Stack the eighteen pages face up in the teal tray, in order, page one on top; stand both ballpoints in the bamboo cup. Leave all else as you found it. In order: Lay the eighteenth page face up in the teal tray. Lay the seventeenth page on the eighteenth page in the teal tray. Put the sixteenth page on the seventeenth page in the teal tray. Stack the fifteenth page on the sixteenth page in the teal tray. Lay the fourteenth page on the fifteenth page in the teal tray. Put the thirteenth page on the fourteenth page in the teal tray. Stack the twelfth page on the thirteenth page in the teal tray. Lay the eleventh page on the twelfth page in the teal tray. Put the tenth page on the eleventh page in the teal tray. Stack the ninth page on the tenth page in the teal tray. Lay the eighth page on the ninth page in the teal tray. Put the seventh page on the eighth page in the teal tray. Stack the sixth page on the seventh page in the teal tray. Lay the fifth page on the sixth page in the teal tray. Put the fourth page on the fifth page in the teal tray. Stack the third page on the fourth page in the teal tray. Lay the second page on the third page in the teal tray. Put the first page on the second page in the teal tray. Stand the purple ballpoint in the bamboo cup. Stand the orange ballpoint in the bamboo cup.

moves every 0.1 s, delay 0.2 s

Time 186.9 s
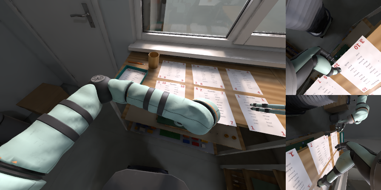C553 R615584291506582557400500510081t513481598i517597599m503599600e631564196 L539603298525550583513413548011t513477604i513444606m506463563e464560297 E506536

L506521505
L501515505
L500507502
L500502500
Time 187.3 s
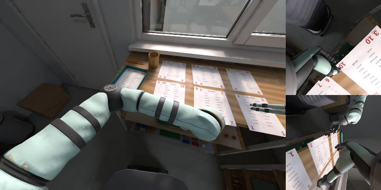C553 R615583291506582557400500510081t513481598i517597599m503599600e631564196 L545612299524550583514413548011t513477604i513444606m506463563e472566293 E506536

hold
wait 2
R499498499
hold
R498498499 L499498500
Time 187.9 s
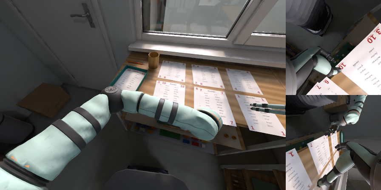C553 R615583291506582557400500510081t513481598i517597599m503599600e631564196 L546614299525550583514413548011t513477604i513444606m506463563e472568293 E506536

hold
hold
hold
L500499508t500495500i500506500e499506499
L502500515
